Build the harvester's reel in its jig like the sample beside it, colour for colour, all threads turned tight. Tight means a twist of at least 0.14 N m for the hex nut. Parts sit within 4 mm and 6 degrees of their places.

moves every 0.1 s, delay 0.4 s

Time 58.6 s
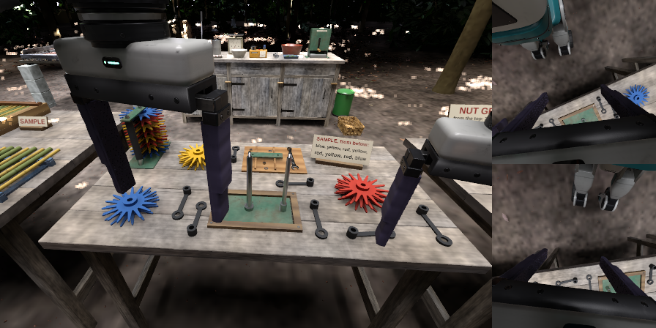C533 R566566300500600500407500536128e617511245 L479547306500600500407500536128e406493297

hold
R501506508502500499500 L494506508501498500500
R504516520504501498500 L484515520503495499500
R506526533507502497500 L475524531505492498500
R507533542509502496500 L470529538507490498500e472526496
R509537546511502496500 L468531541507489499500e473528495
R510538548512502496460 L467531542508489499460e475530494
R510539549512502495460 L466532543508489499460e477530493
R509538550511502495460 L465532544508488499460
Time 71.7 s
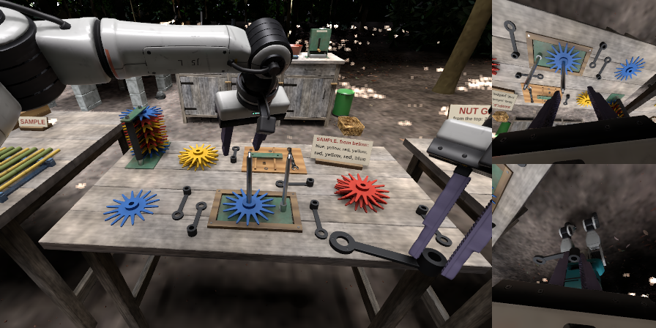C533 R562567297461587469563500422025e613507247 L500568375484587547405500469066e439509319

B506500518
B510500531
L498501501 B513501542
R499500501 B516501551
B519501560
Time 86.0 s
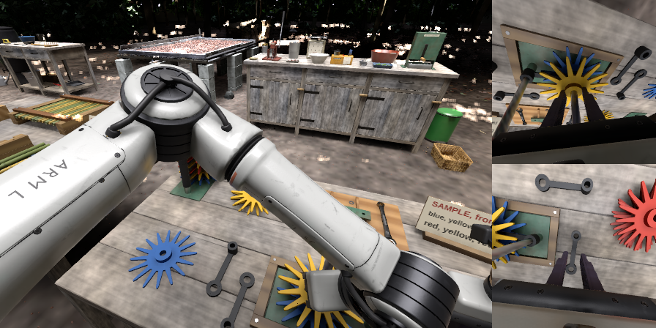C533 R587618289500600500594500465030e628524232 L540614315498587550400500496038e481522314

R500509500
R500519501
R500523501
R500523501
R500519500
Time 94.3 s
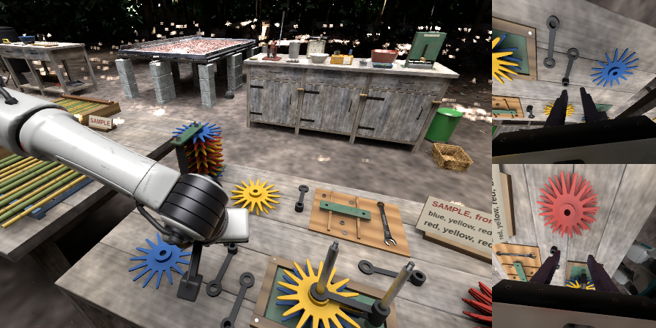C533 R618600301465592514462500408066e632525218 L487603335498587550400500497030e419521319

R509503501
hold
R500500500
R501500500500500500500
hold
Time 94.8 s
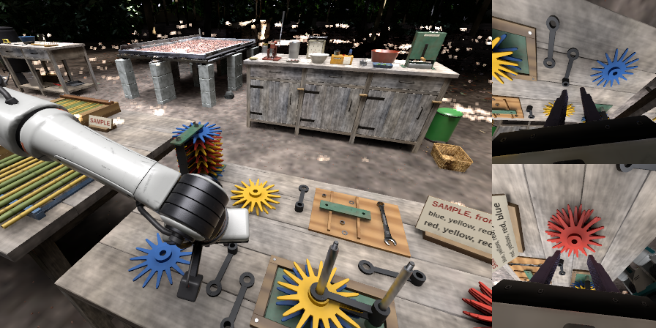C533 R635607301454587519461500408066e632534223 L487603335498587550400500497030e419521319

hold
R499509500
R500518500
R500523501
R500523501
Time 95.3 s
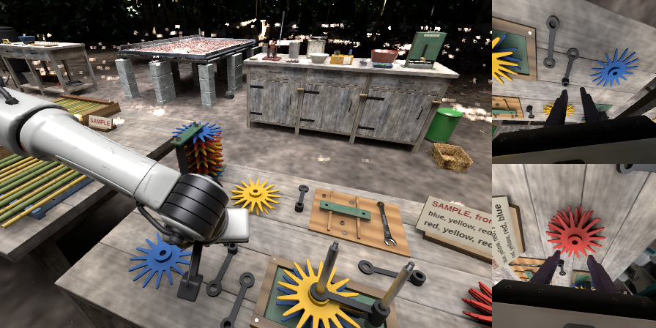C533 R635607301454587519461500408066e632534223 L487603335498587550400500497030e419521319

R500519501
R500513501500500500464
R500506501
R500502500
hold
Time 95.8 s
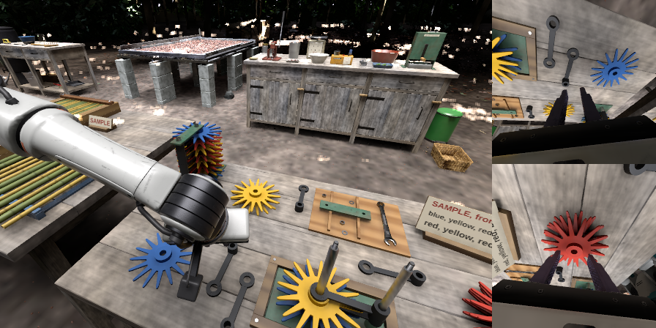C533 R635616302454587519461500408066e632538225 L487603335498587550400500497030e419521319

hold
hold
R500498500
R498488500
R493476500500498500500
R480467502500494500500
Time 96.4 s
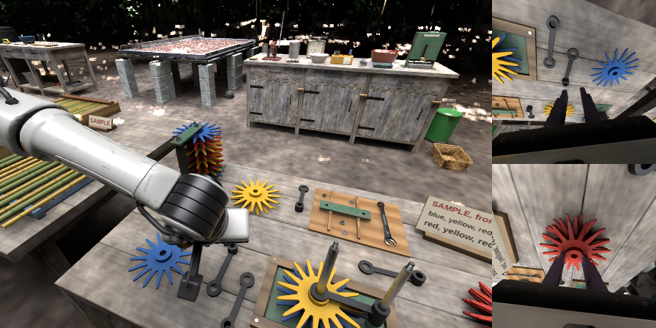C533 R635620302454587519461500408039e632539226 L487603335498587550400500497030e419521319

R468463504500491500500e499480496
R462460504500489500500e498479500
R459459504500488501500e497482504
R458459504500488501500e496484506
R459459504500489500500e495483509
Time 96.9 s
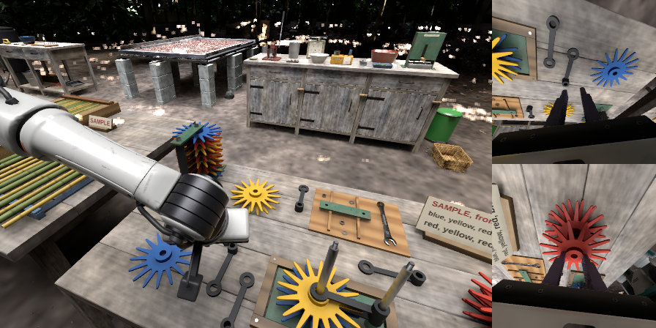C533 R631611302453587518465500406039e632535224 L487603335498587550400500497030e419521319

R459458504500489500500e493482512
R458459504500488501500e491481515
R457462505500488501500
R454466505500487501500
R450474505499486500500
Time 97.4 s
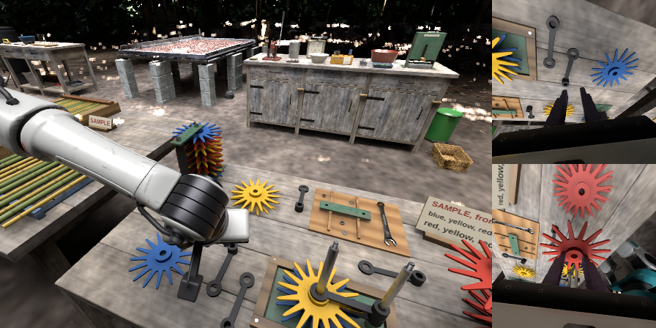C533 R607586305451587507487501401039e630525225 L487603335498587550400500497030e419521319

R447481506500485500500
R445490506500484501500
R444496506500484501500
R444499506500484501500
R445501506500485501500e472494531
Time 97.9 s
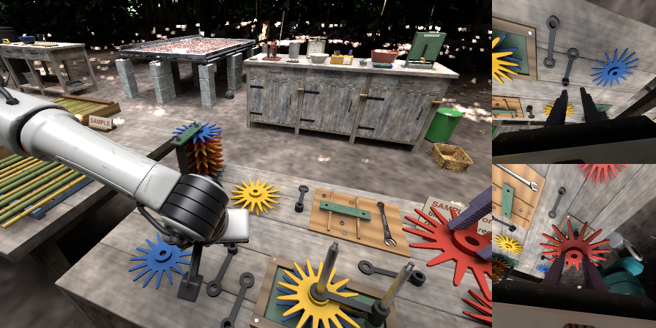C533 R581568308451587494512500401039e624516236 L487603335498587550400500497030e419521319

R451503505500487500500
R459505505501488500500
R468506504501491501500
R477506503500494501500
R488503502
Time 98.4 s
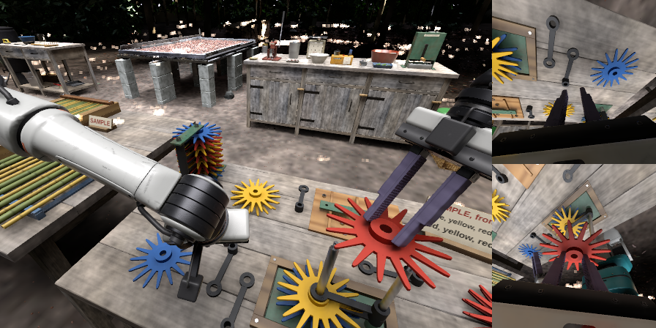C533 R554567310454587480539499408039e611512254 L487603335498587550400500497030e419521319

hold
R500500500
hold
R500501500
R501504500
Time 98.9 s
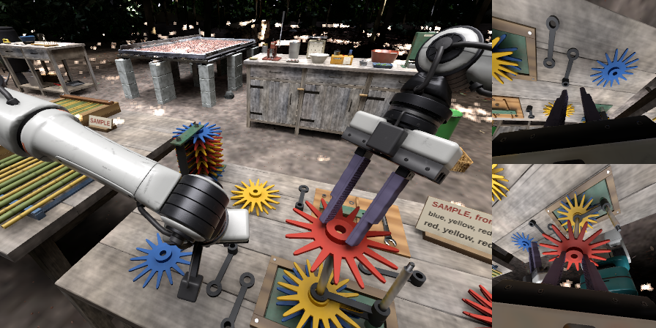C533 R538570312458587473553500415039e601513263 L487604335498587550400500497030e419521319

R502507500
R501511500
R500515500
R500517500
R501517500
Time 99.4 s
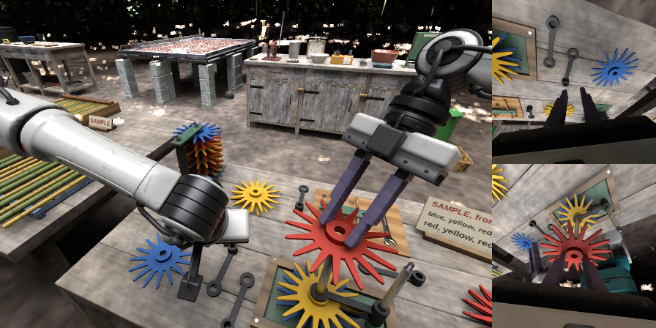C533 R538571313457587474552500415039e601513263 L487604335498587550400500497030e419521319

R500523500
R500531501
R500541500
R500548500
R500547500
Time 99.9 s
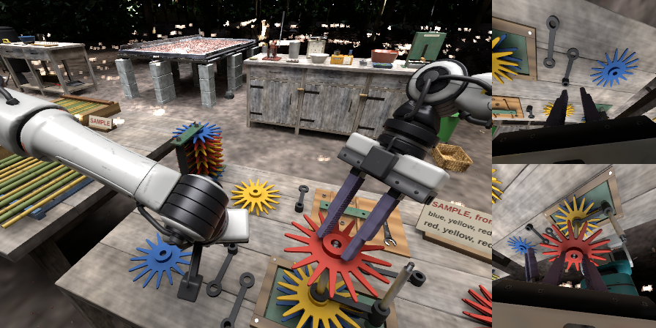C533 R538580312457587474552500415039e602517264 L487604335498587550400500497030e419521319

R500542500
R500532500
R501522500
R501511500
hold
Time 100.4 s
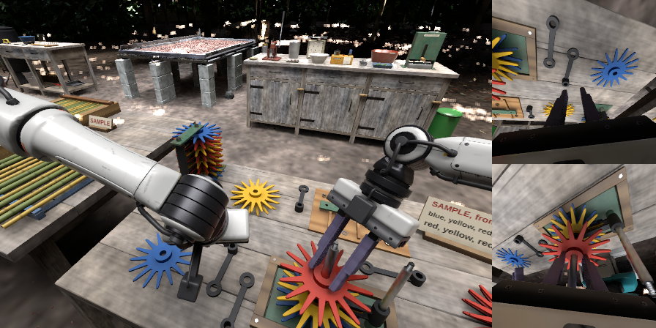C533 R538603312457586473552500415039e603527266 L487604335498587550400500497030e419521319

R500500500
hold
R500499500500500500517
hold
hold
R500500500
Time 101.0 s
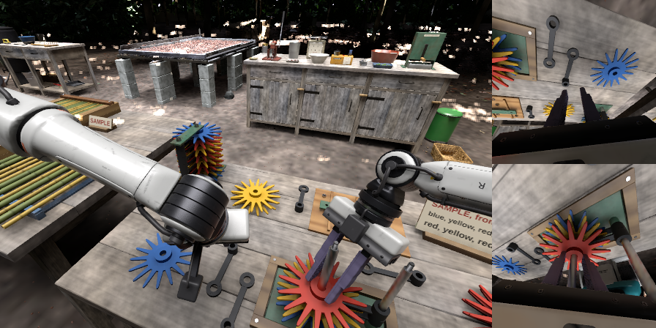C533 R539611312457587474552500415039e603533267 L487604335498587550400500497030e419521319

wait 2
R500498500 L501501499499500500500
R502488501 L505506492494504500500
R505475504 L510512483488509500500
R514464509 L514518474482514501500
R523457514e498481498 L517522469478517502500
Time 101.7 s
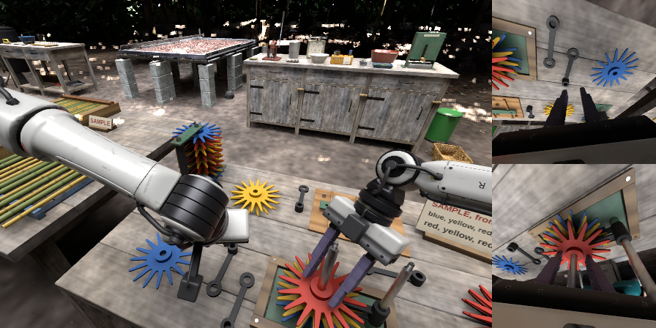C533 R539611313457587474552500415056e603533267 L487604335498587550400500497030e419521319

R529454516500499500500e495479499 L517522469478517503500
R531453513500497500490e494482500 L514519471481516504500
R533454504500493500500 L511515476485513504500
R537460494500489500500 L508511483488509503500
R545479483500483500500 L504505491493505501500
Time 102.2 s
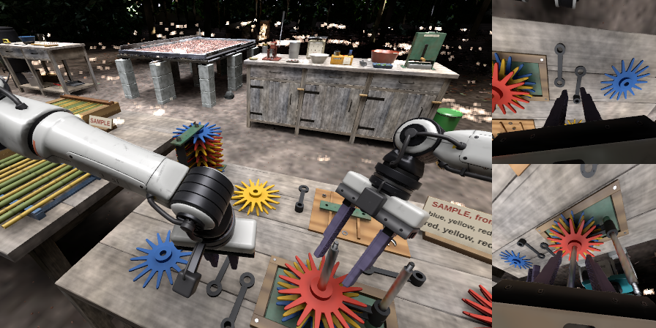C533 R545596316457587474552500415056e603526266 L493611324503597526401499516030e420524320

R552499475499478499500
R554513473499477499500 L500500500
R554519474499477500500
R553522474500477500500
R553522474500478499500e514500486
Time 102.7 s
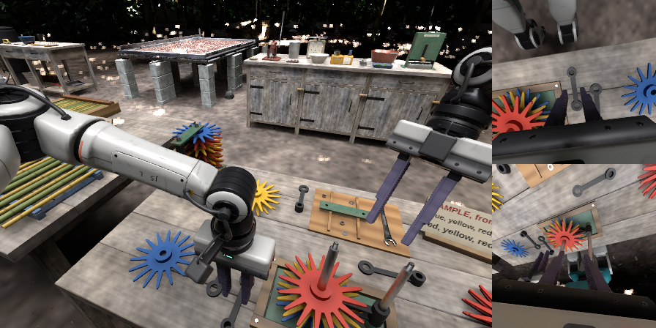C533 R565575316462587468566501425046e603519264 L498618313500600500407500536030e427529323

R554521474500478499500e512497486 Le502496501
R554520476500477500500e514503486
R553521476500477500500e515505484
R553522476500477500500
R553521476500477499500
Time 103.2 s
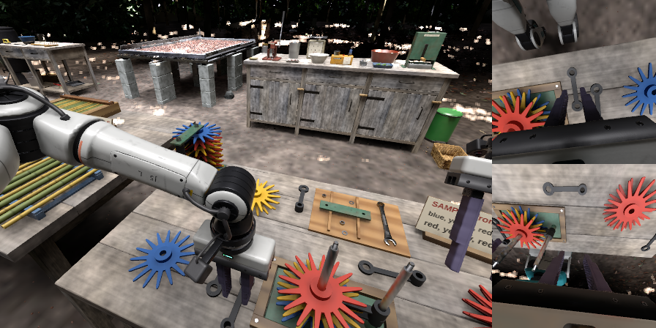C533 R594585301480587455591500459046e611522257 L498618313500600500407501536030e426529323

R554521476500477499500
R554521477500478500500
R553521477500478500500
R553521477500477500500
R552520478500478500500
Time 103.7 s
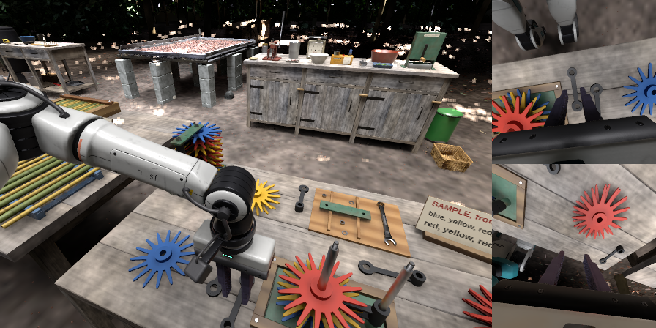C533 R624596288501587450600500501046e620524247 L498618313500600500407501536030e427528323

R548519480500480499500
R543517483500482499500
R536514486500484500500
R528511489500487500500
R516506493
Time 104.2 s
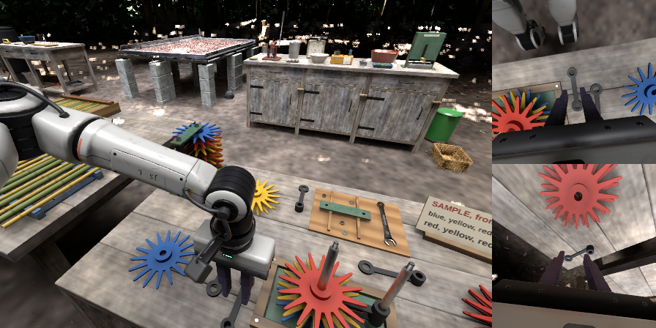C533 R653608275521587454591501542046e628529234 L498618313500600500407501536030e427528323

hold
hold
hold
hold
L500509500
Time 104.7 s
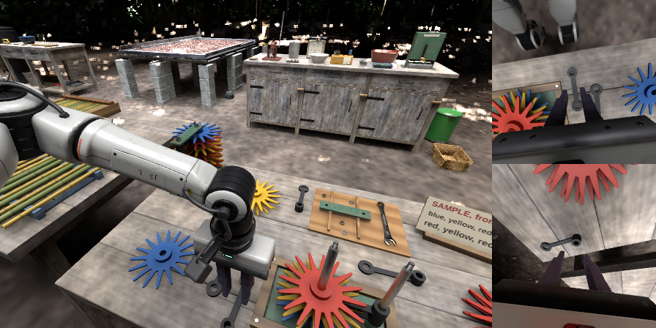C533 R670615268532587461577500564046e631531225 L498618313500600500407501536030e427528323

R500500500500499500500 L500519500
L500523501
R500500500 L500523500
L500518500
L500513500500500500476
hold
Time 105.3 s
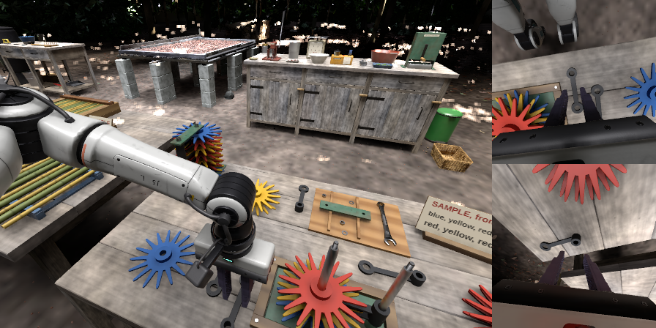C533 R671615268532586461577500564046e631531225 L498622313500600500407500536030e427530323

L500502500
L500500500
hold
hold
L500498500
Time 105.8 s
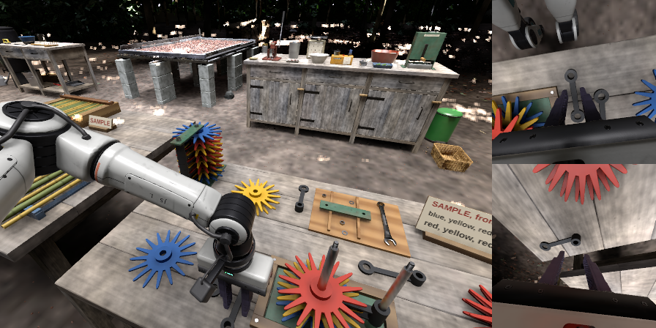C533 R671615268532586461577500564046e631531225 L498631313500600499407500536024e429535324

L502487498501498500500
L506473496501495500500
L516461489500487501500
L526454481499479501500e525473500
L531452477500474500500
L533453475500472500500
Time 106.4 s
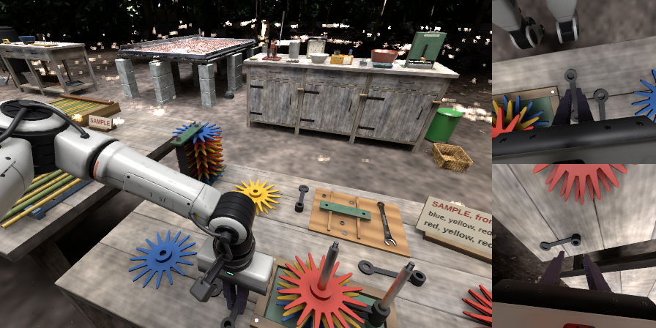C533 R671615267532586461577500564046e631531225 L498630313500600500407500536013e429533324

L534454475499470500500
L536454478499469500500
L539453485500469499500e534471487
L540453495500468499500e533470483
L542457507500467500500
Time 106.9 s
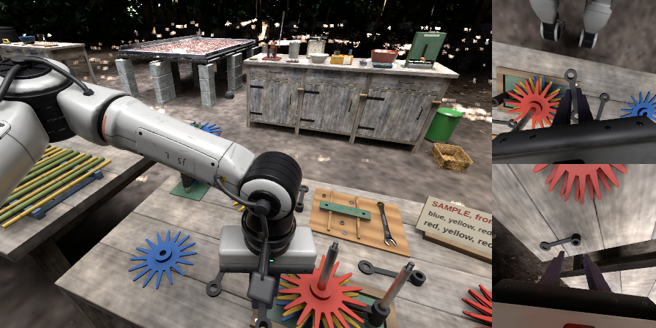C533 R671615268532586461577500564046e631531225 L512604303500600501400500497013e442520323

L544463517500466500500
L545475521500466499500
L543487522501468499500
L535496519501473499500
L526501514501480499500
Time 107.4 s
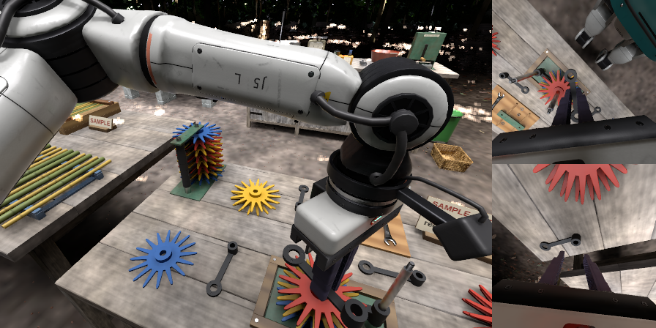C533 R671615268532586461577500564046e632531225 L533579298499600500420499440013e461505315

L513502509501490499500
L504501504501497499500
hold
hold
L500505500
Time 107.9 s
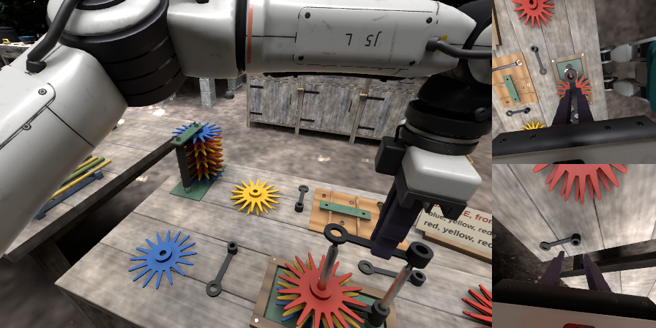C533 R671615268532586461577500564046e631531225 L553572307499600499462499407013e479504308

L500510500
L499512500
L500512500
L500511500
L500511500
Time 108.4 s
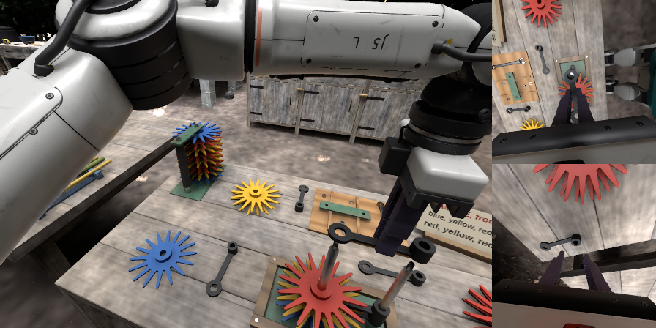C533 R671615268532586461577500564046e631531225 L555573308500600500465500406013e479505308

L500511500
L500512500
L500518500
L500527500e502508503
L500537500
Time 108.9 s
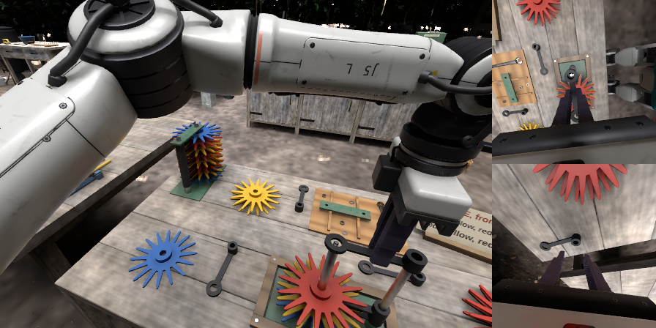C533 R671615268532586461577500564046e631531225 L554579308500600500465500406013e479507309

L500543500
L500541500
L500536500
L500527500
L500519500
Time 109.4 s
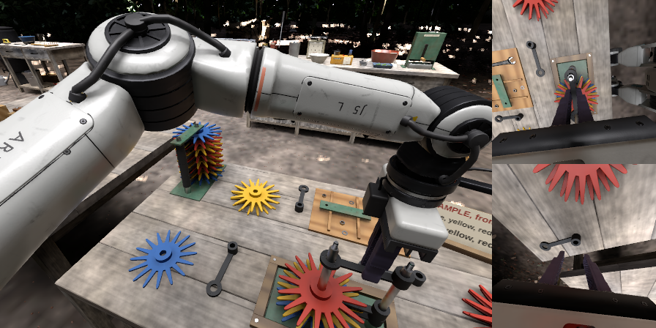C533 R671615268532586461577500564046e631531225 L554592308500600500465500406013e480512311

L500510500
hold
hold
L500500500500500501513
hold
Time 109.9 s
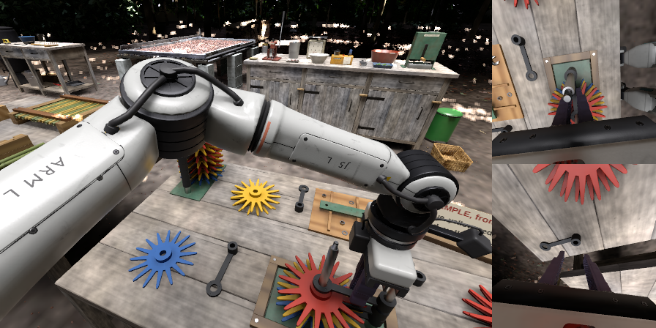C533 R671615268532586461577500564046e631531225 L554610308500600500465500406013e482521313

hold
hold
L500498500500500500540
L500487501
L501473504
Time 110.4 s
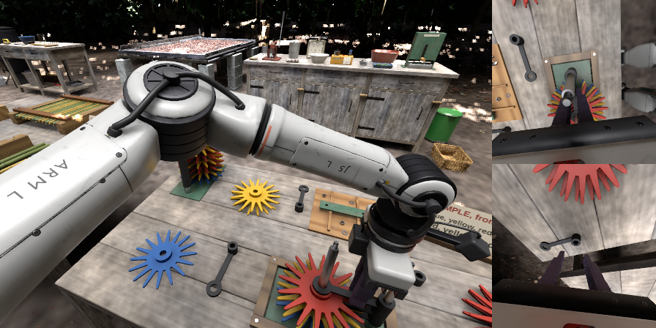C533 R671615268532586461577500564046e631531225 L554610308500600500465500406016e483521313

L504459510
L507452517
L510450525
L509457532500501501500
L499483542502508503500
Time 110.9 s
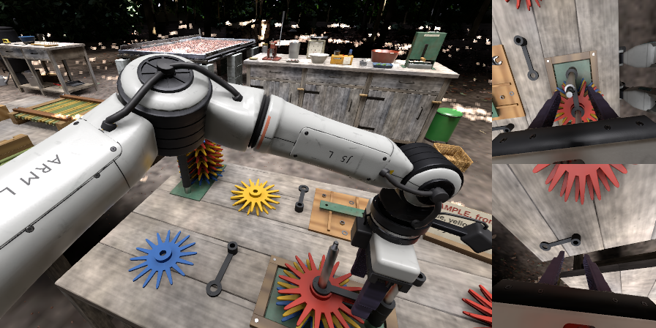C533 R671615268532586461577500564046e631531225 L555604309500600500465500406066e482519313

L486508549503516505500
L475520553504521507500
L469521552506523508500
L466520551507525507500
L466519551507525507500e483504510
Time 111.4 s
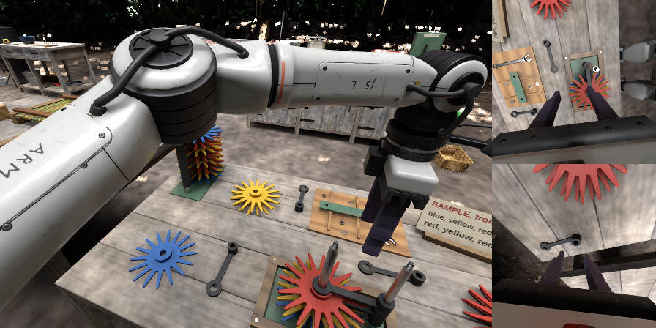C533 R671615268532586461577500564046e631531225 L558583324498600501460500408066e485515309

L466518551508525507500
L467517551509526506500
L468518550509526505500
L469519551509525504500
L470519551509525503500
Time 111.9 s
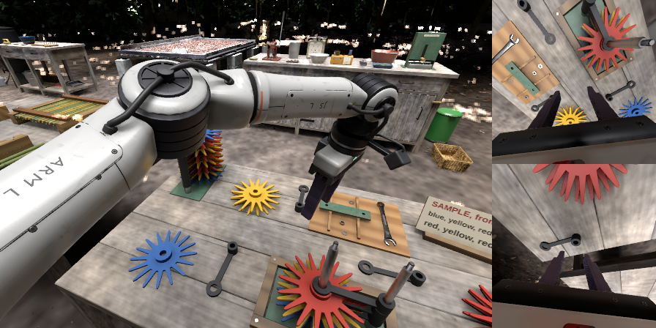C533 R671615268532586461577500564046e632531225 L541594352488598514425500434066e481521314

L470517550510524502500
L472516546509523501500
L476515540508521500500
L481511533507517500500
L486508525506512500500
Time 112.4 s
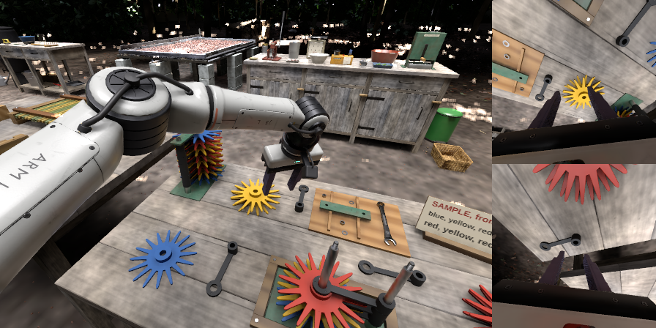C533 R671615268532586461577500564046e631531225 L524604381491593535403500476066e466524321

L492504514503506500500
L498501504501502500500
L500500500
hold
L500501500
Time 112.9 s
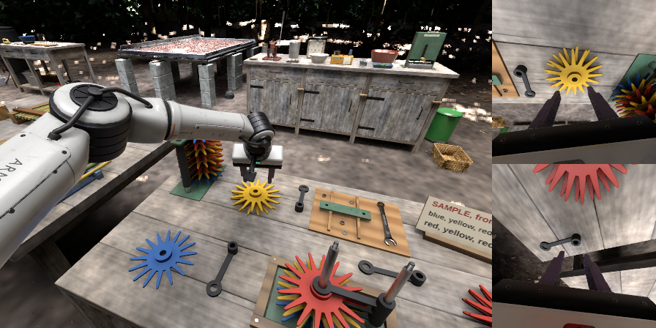C533 R671615268532586461577500564046e632531225 L512611401505587549401500512066e451530325

L501509500
L501518500
L500523500
L500522500
L500518500
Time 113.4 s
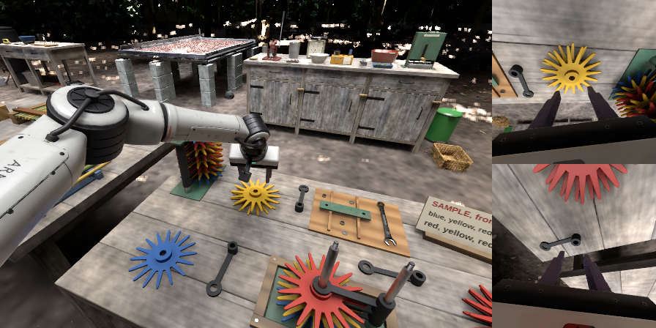C533 R671615268532586461577500564046e632531225 L511612402506587550401500513066e450530325

L500513500500500500464
L500507500
hold
hold
hold
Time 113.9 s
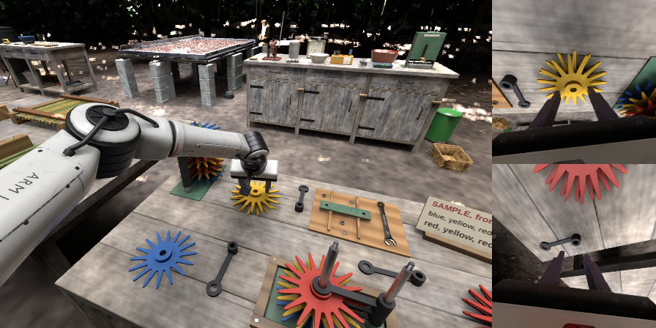C533 R671615268532586461577500564046e631531225 L511623402506587550401500513066e452536325

hold
L500498499
L501488497
L503476492
L508468478500501500500
L512466464500502500500e489466496
